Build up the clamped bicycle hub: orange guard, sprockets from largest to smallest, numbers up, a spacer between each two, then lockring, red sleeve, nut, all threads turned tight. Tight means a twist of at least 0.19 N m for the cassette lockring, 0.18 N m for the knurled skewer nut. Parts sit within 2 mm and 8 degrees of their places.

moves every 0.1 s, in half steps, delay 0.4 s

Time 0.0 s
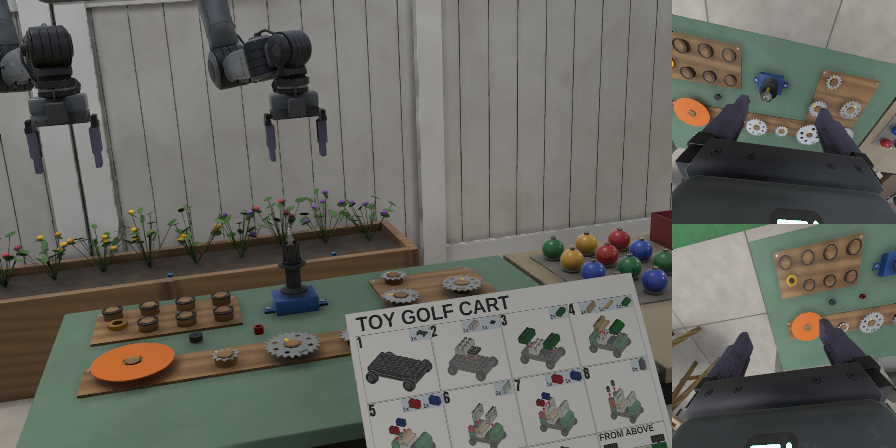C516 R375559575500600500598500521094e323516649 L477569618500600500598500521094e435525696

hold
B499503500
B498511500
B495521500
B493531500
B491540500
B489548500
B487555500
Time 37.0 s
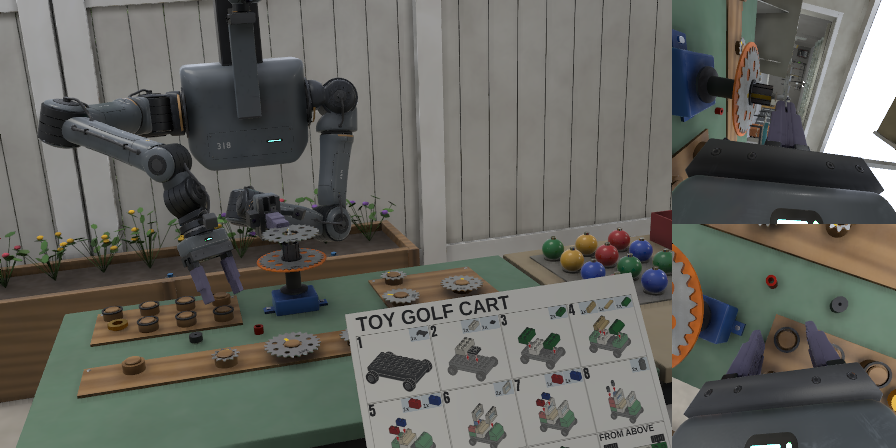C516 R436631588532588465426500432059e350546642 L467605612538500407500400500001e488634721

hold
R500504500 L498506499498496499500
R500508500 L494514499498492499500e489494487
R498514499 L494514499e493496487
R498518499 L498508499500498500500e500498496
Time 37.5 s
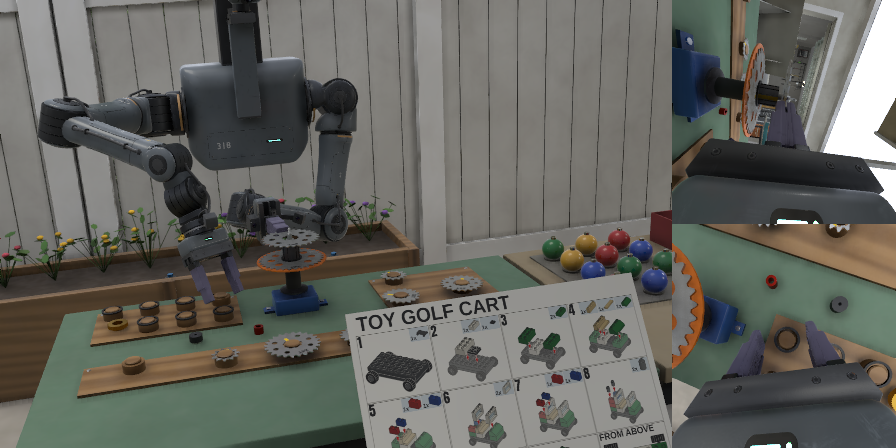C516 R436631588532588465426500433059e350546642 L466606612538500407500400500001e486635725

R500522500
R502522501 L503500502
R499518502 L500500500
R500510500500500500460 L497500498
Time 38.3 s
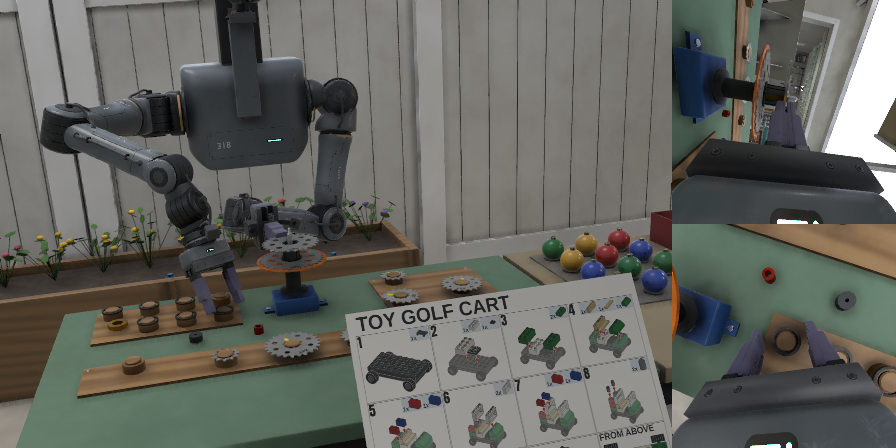C516 R436638588532588465426500433059e350549641 L466609612541500409500400500001e485635723

R500500500500500500490 L499500502e493502508
R499500502500500500490 L496500500e501498494
R500500500500500500490 L498500499e505498491
hold
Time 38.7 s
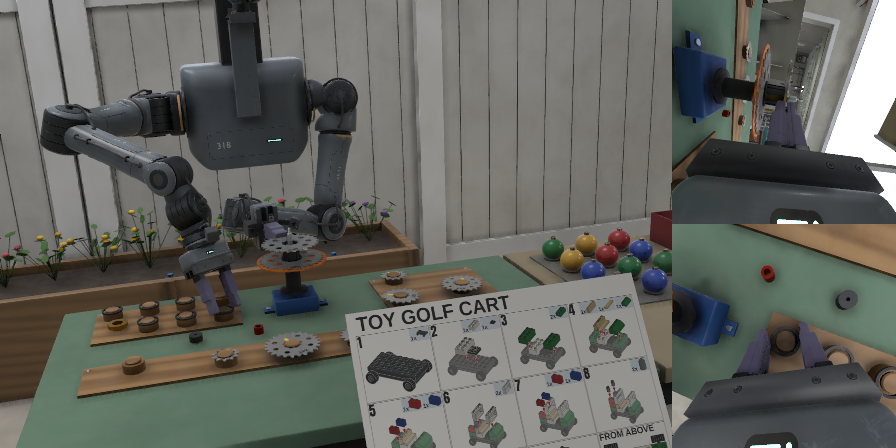C516 R436638588532588465426500433042e351550641 L466609611542500409500400500001e485634723

L500502500
L500502500
L500502500
hold
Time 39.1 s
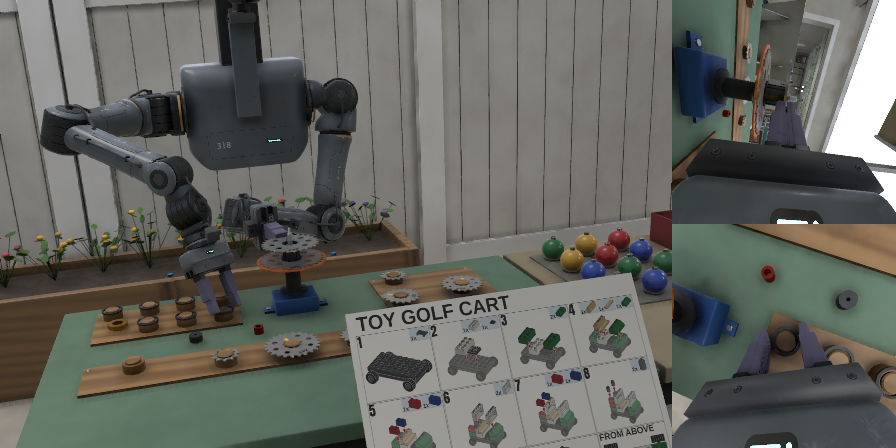C516 R436638588532588465426500433041e350550641 L466609611542500409500400500001e484635723

hold
hold
hold
R500498500 L500506500
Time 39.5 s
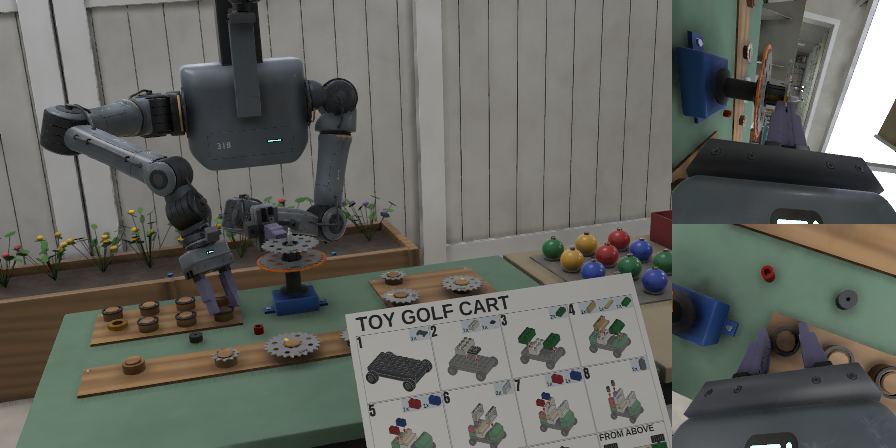C516 R436638588532588465426500433041e350550641 L466610611541500409500400500001e485635723

R500494500 L500512500e493502512
R500490500 L500512500e492502514
R498488499 L500512500500500500511
R501484498 L500508500
R503482499 L500502500
R505474503500502500500
R510464506500504500500
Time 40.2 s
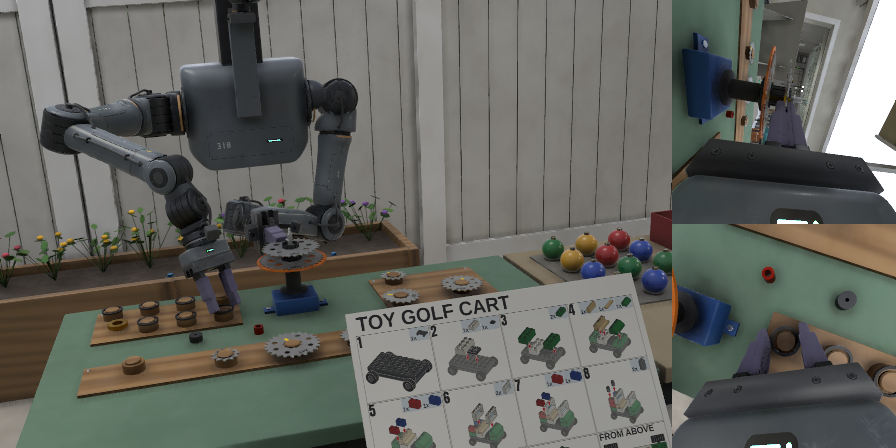C516 R436637588532588465426500433041e350549641 L466612611542500409500400500001e484635725

R519448506500506500500e514468499
R529436509500508500500e522462498
R534430512500508500500e529460498 L501500503
R538426514500510500500 L501500510e493504517
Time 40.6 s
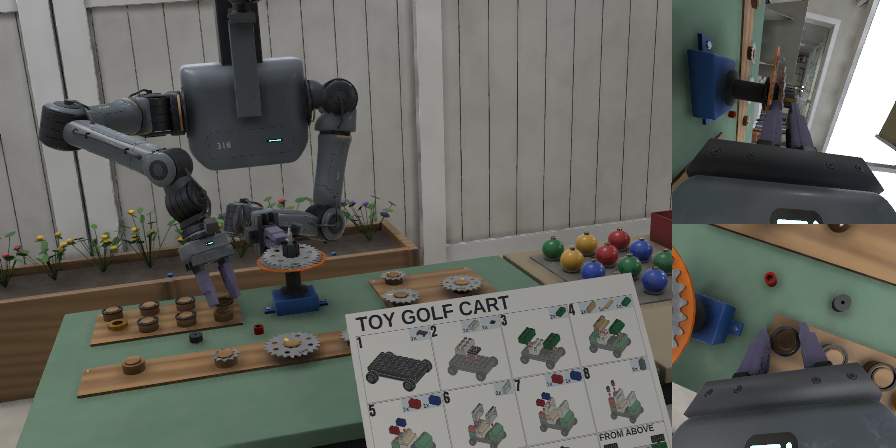C516 R437633589532588465426500433041e350547642 L466613611541500409500400500013e484635726

R543424513500512500500 L500500521e492506527
R547430515502514501500 L504500530e495508534
R549432514502516501500 L515496538500502500500e511510541
R552436513499514502500 L528494543502504501536e534512542
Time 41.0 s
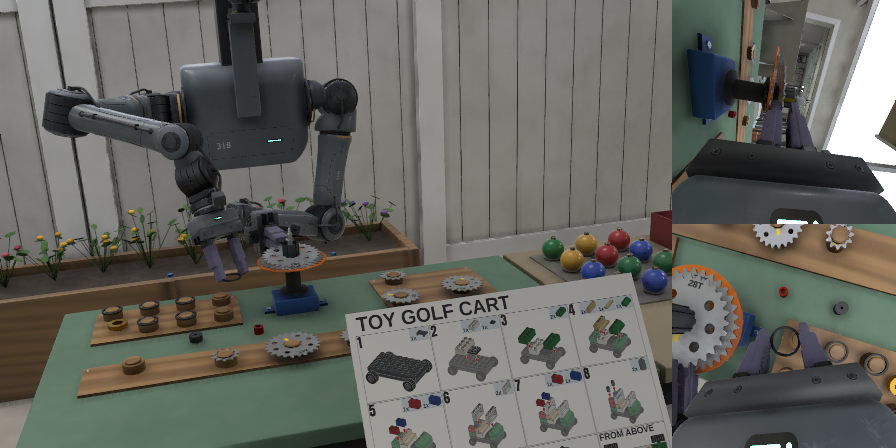C516 R442620591530588463422500437041e354539641 L466613612541500409500400500013e484635726

R553452516499512502500 L553492537504512500500
R556466518500510500500 L576490524507520499500
R559486517500508500500 L590488503510526499500
R556500515 L594490484512530500500
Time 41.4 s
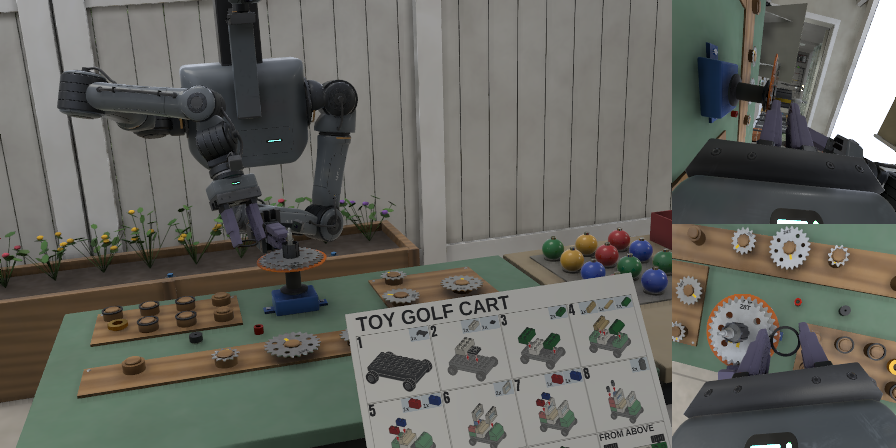C516 R451605593527588461417500445041e365530641 L466613617541500409500400500012e484637733

R542510512498502499500 L586494461512532500500
R527516508 L576500442513532498500
R514522503500502500500 L567508425513532498500
R504524500 L558514413512530500500
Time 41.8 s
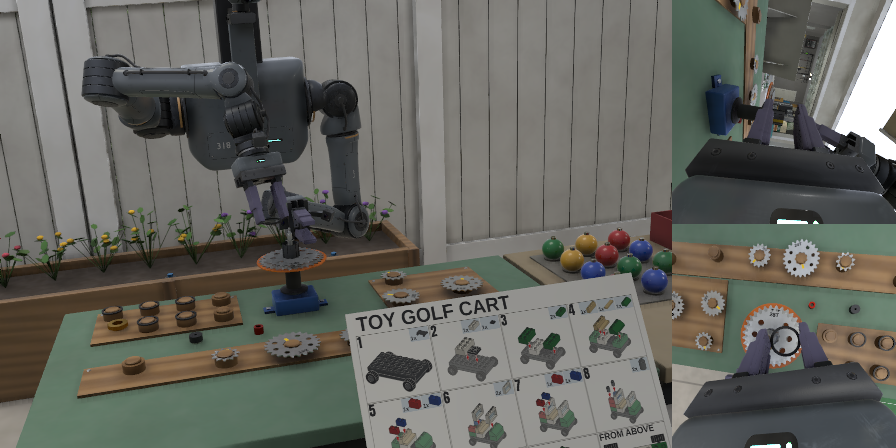C516 R465596598522588458412500453041e379525642 L482610623528505404499400494038e505639741

R500526500 L542518404513530501500
R496526500 L520520399513530501500
R496524500 L501520393513530501500
R498520499 L485520391513530501500
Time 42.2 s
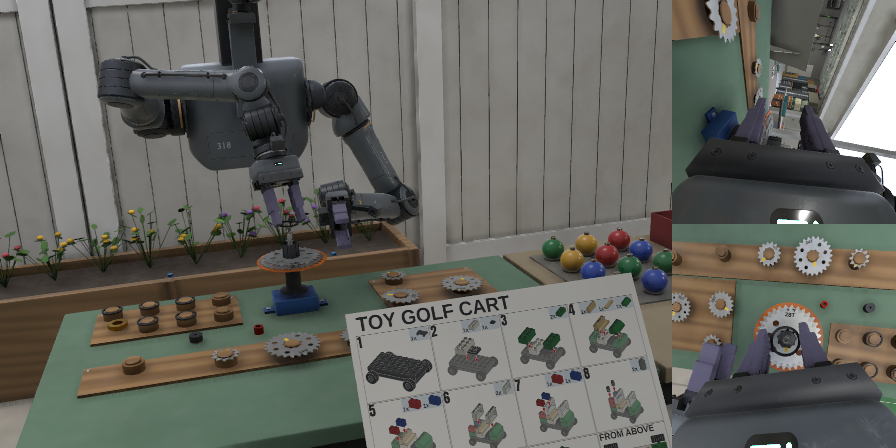C516 R472599600522588457411500454041e385527641 L499610611504514401495401486048e540627739

R501514498 L466522396512530500500
R500508500 L447528406511528501500
R497504501 L427532418511528501500
R497502501 L415534427512528500500
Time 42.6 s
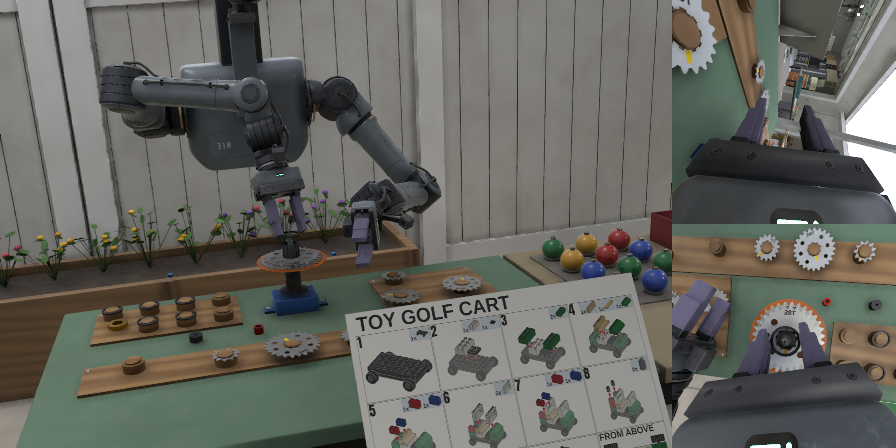C516 R471605600521588457411500454041e386530641 L506614589484524404491403478048e550617723

L413534435510524499500
L421530444507522499500
L443522463506516501500
L466512479504508500500
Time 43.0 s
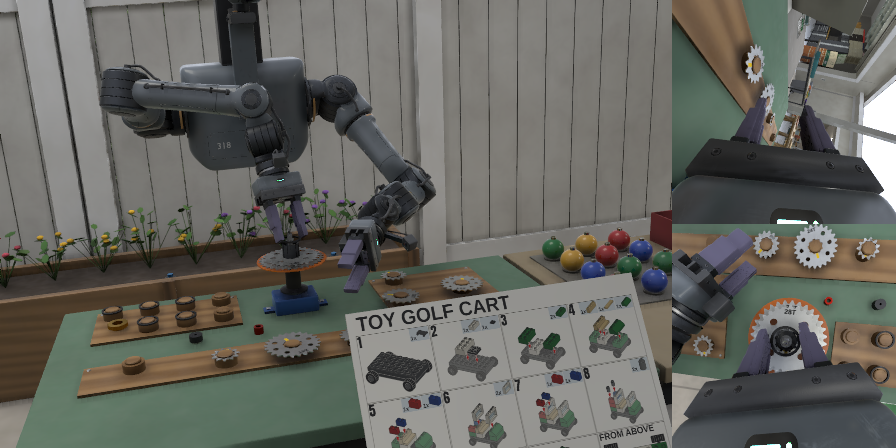C516 R472607600522588457411500454041e386531640 L496620568464531412485405472048e542610702

L484508491
L497502498
hold
hold
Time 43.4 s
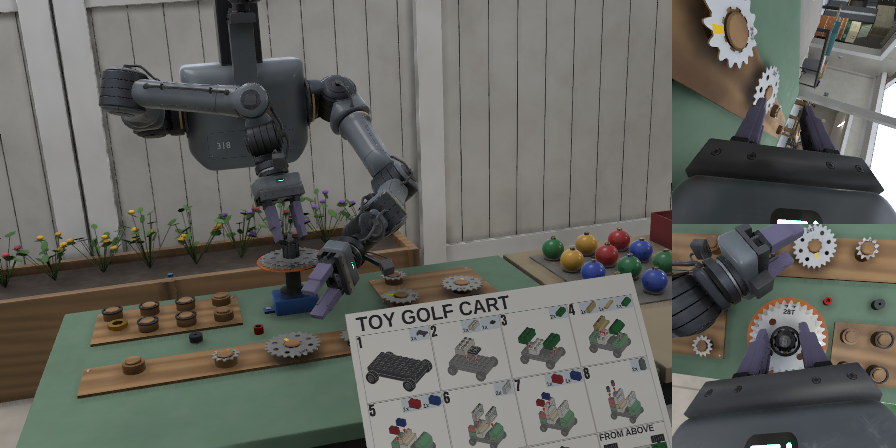C516 R471607599521588457411499454041e386531640 L481626556451537421481407469048e530602685

R501506498 L500506500
R501510498 L500514500
R501508503 L499524502500502500500
L499530502
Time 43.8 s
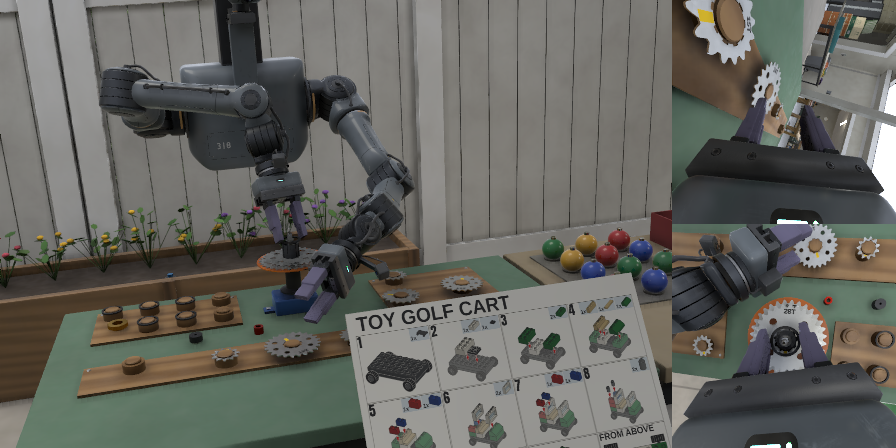C516 R471607600522588457411500454041e386531640 L479627555450538422480407468048e528601683

L497528496
R497502498 L493522492
R499502497 L488510484
R502500497 L486502481
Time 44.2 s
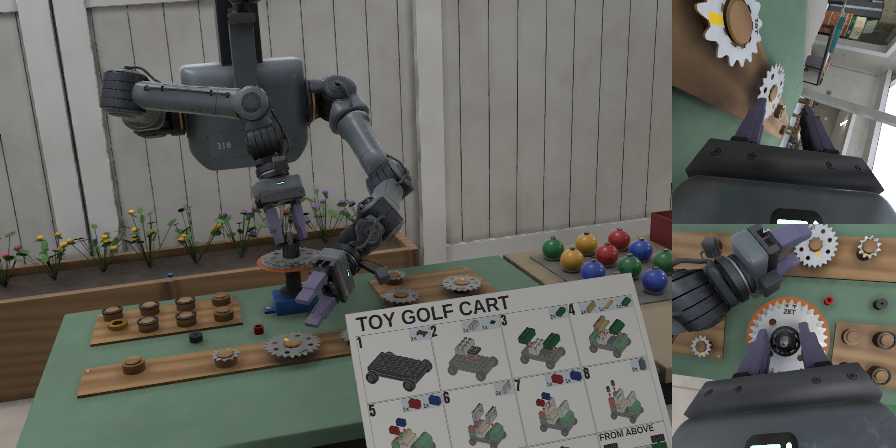C516 R472608600522588457411500454041e386532640 L479630555450538422480407468048e528601684

R503500499 L491498483
R501500503 L494500490500500500460
R499500502 L498500495500500500460
R497500501 L498500499500500500460
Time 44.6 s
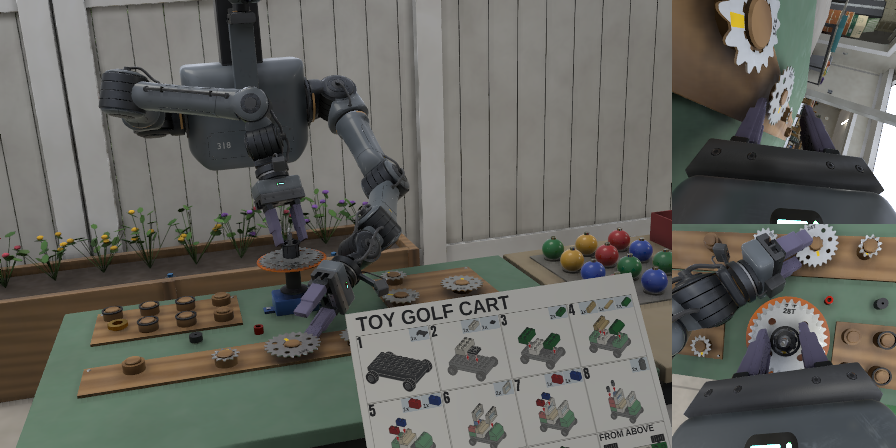C516 R471609599522588457411500454041e386532640 L477635553449538422480407468048e524601682

R498500499 L497500501500500500460
R501500498 L500500500500500500470
R501502498 L500500500
R502504501
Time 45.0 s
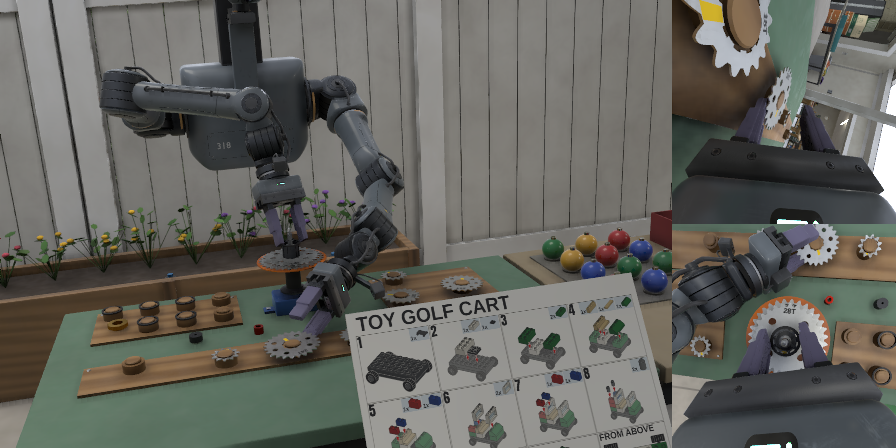C516 R471609600521588457411499454041e386532640 L476635551449537422480407469049e521599679

R500502500
R500500500
hold
hold
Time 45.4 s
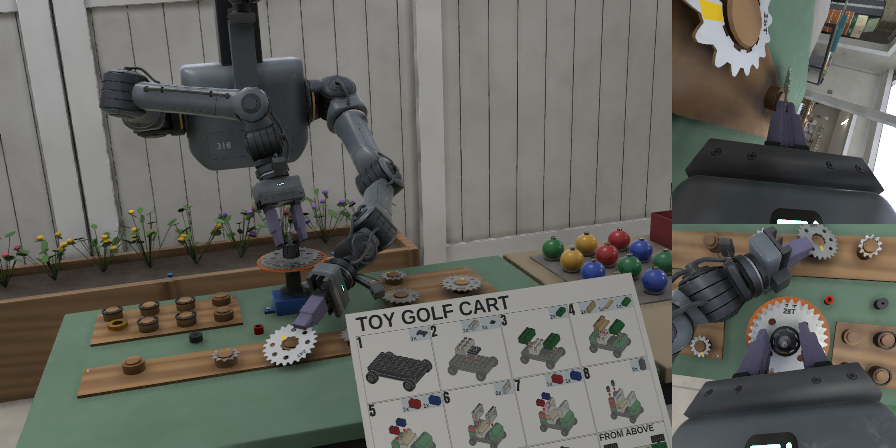C516 R471609599522588457411500454041e386533640 L476635551450538422480407469001e521599679

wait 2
R500504500
R500510500
R500518500
R500522500
R500520500
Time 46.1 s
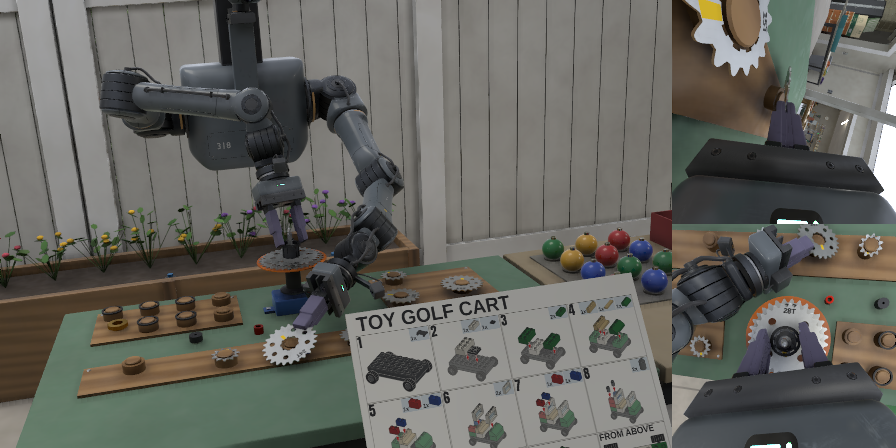C516 R472609599522588457411500454041e386533640 L476634551450538422480407468001e521599679

R500514500500500500513
hold
R500502500
hold
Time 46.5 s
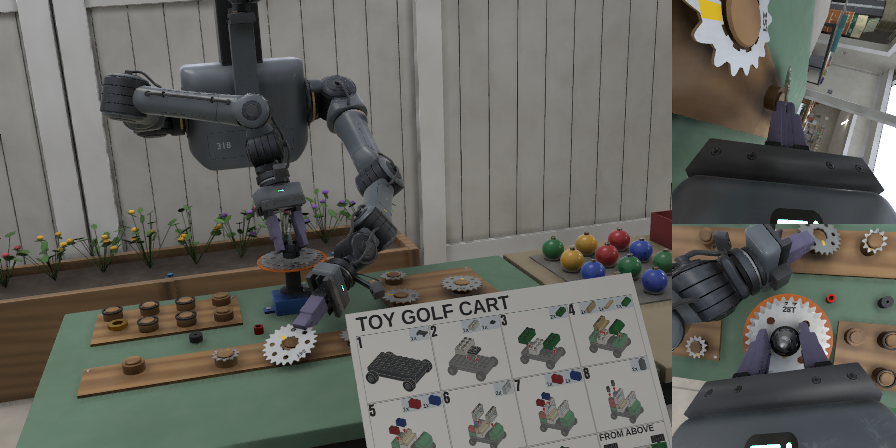C516 R471612599521588457411500454041e386535639 L476634551450538422480407468001e521599679

hold
hold
hold
L500498500
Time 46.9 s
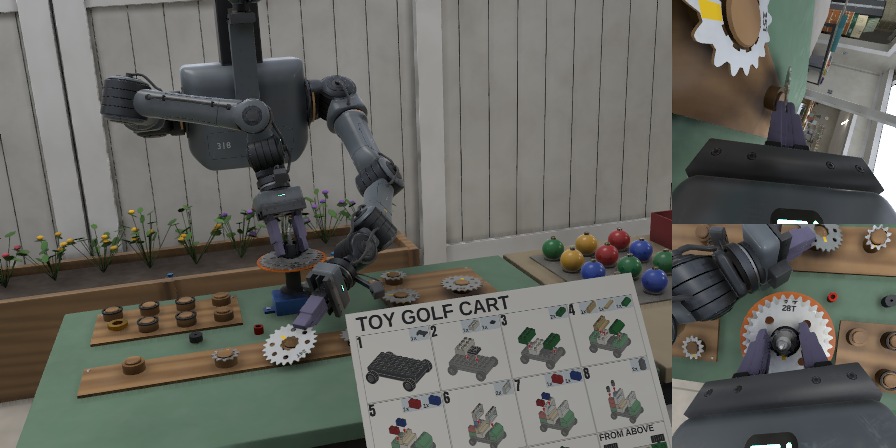C516 R472614600522588457411500454047e386536639 L476634551450538422480407468001e521599679

L500494500499500502500
R500492500 L500488500496500503500
R500480500e500482504 L500482500496500503500
R500462500 L502478501495500504500
R498448499 L503470504493502505500
R497438498 L504454514490508506500
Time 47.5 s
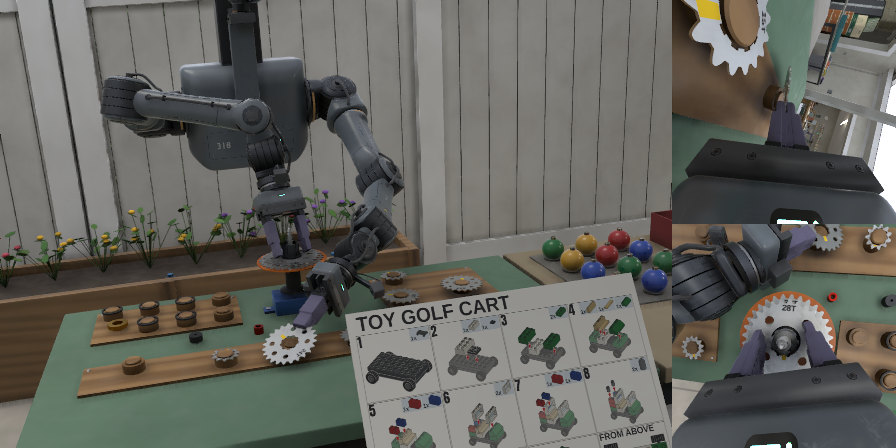C516 R472614600522588457411500454054e386536639 L476634551449537422480407469001e521599679

R490438497500500500505 L502434524488514509500
R470450492500502500500 L507422536487520511500
R445466488500504500500 L507416550486524513500
R418486484502506501500 L504422566486522513500
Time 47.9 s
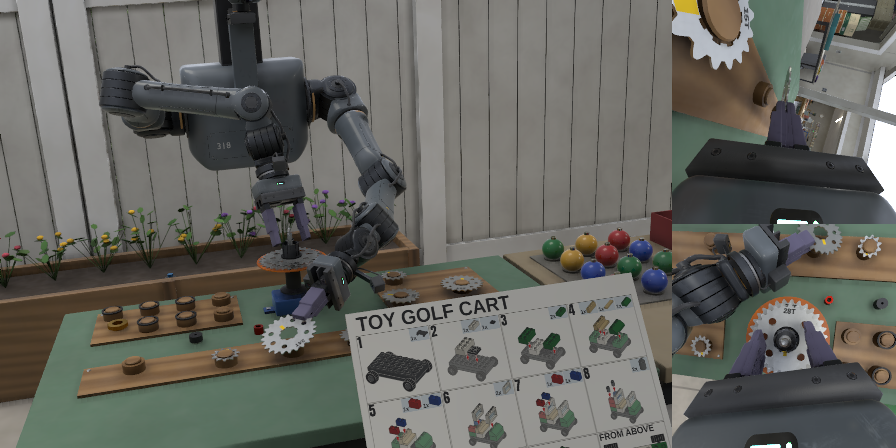C516 R471607600522588457411500454054e386531640 L476629551448533421482405472001e524600681

R402504479500508500500 L502432579487518511500
R400528478500510500500e417512504 L501440588490514510500
R407548478500512500500 L501446592490512510500
R418564475500512500500 L502458591491512509500e530532561
